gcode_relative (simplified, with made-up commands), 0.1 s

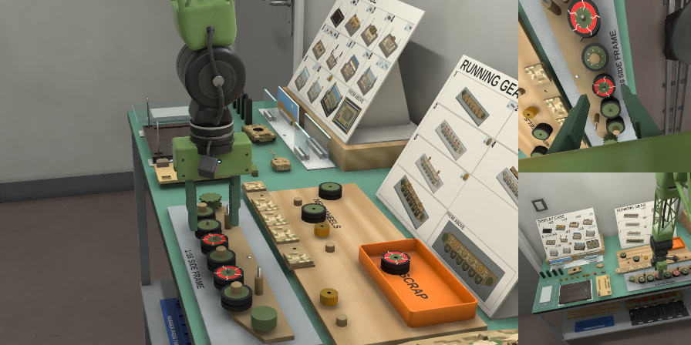R 766 -19 66, 0 0 -100, -100 2 0, 53. Base. Camera 560 -1020 580, 25 89 -39, 96 -27 0

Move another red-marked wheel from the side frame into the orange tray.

G91 G1 X0.1 Y0.1 Z-9.8
